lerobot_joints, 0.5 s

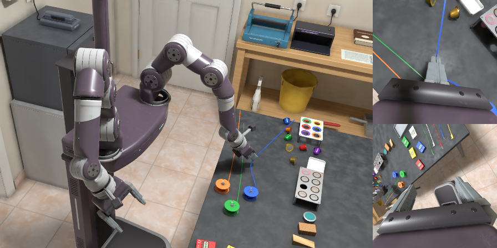R joints 64 13 5 128 44 47 101, 289 -397 1107, 43 27 -86, -24 -88 -40, 94. L joints 6 32 70 65 -129 33 -11, 488 331 856, 46 48 -75, 75 -66 5, 0. Torso joints 789. Base. Camera 723 -1111 2082, -29 74 -60, 90 42 8
{"right_j1.pos": 64.2, "right_j2.pos": 13.3, "right_j3.pos": 5.4, "right_j4.pos": 127.7, "right_j5.pos": 44.4, "right_j6.pos": 46.7, "right_j7.pos": 100.6, "right_grip.pos": 100, "left_j1.pos": 6.4, "left_j2.pos": 31.7, "left_j3.pos": 70.2, "left_j4.pos": 65.3, "left_j5.pos": -128.5, "left_j6.pos": 32.5, "left_j7.pos": -11.0, "left_grip.pos": 0, "t1.pos": 788.5, "forward.pos": 0.0, "left.pos": 0.0, "turn_left.pos": 0.0}

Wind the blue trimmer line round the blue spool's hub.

{"right_j1.pos": 64.0, "right_j2.pos": 13.2, "right_j3.pos": 5.4, "right_j4.pos": 127.8, "right_j5.pos": 44.5, "right_j6.pos": 46.5, "right_j7.pos": 100.8, "right_grip.pos": 100, "left_j1.pos": -1.0, "left_j2.pos": 19.0, "left_j3.pos": 82.2, "left_j4.pos": 76.5, "left_j5.pos": -134.5, "left_j6.pos": 38.7, "left_j7.pos": -3.1, "left_grip.pos": 1, "t1.pos": 788.5, "forward.pos": 0.0, "left.pos": 0.0, "turn_left.pos": 0.0}
